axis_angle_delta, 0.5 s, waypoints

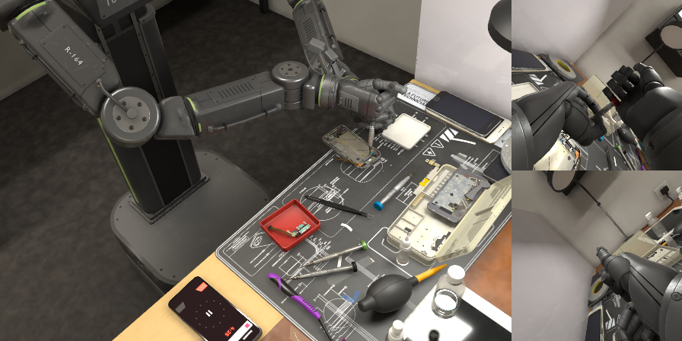R 566 209 159, 40 92 -5, 92 -40 0, 0, tips 46 84 65, 19 39 47, 4 38 45, -11 35 39, -24 37 53. L 549 149 86, 58 -82 1, -82 -58 -1, 0, tips 15 -30 90, 16 -45 91, 6 -38 53, -8 -36 47, -18 -35 43. Base. Camera 937 -415 763, -53 39 -75, 69 72 -11

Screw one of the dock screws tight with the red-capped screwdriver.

right position: 0.0 0.0 0.0; rotation: 0.89 0.10 -0.44 0.3; thumb: 0.0 0.0 0.0; index: 0.1 0.2 0.0; middle: 0.0 0.2 0.0; ring: 0.0 0.1 -0.1; little: 0.0 0.1 0.0
left position: -0.3 -0.3 -0.1; rotation: 0.02 0.01 -1.00 21.9; gripper: 0.0; thumb: 0.1 -0.6 -0.3; index: 0.1 0.7 -0.3; middle: 0.0 0.0 0.0; ring: 0.0 0.0 0.0; little: 0.0 0.0 0.0
base: 0.0 0.0 0.0
